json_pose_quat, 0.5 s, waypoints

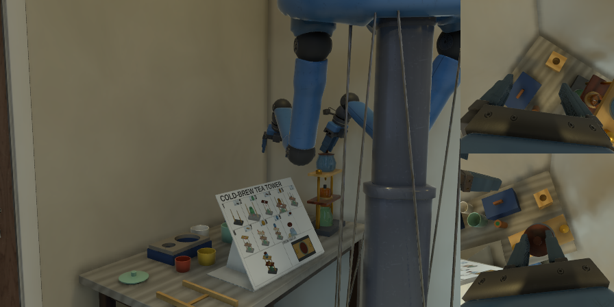R 536 104 354, 31 36 -88, 76 -65 0, 34. L 577 321 336, 50 10 -86, -9 -98 -17, 94. Base. Camera -1254 347 531, 99 9 -11, 9 -100 0
{"right": {"position": [0.536, 0.104, 0.354], "rotation": [0.101, -0.882, -0.404, -0.220], "gripper": 0.034}, "left": {"position": [0.577, 0.321, 0.336], "rotation": [0.072, -0.963, 0.068, -0.252], "gripper": 0.094}, "base": [0.000, 0.000, 0.000]}

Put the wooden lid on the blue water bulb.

{"right": {"position": [0.502, 0.066, 0.386], "rotation": [0.083, -0.881, -0.406, -0.229], "gripper": 0.043}}
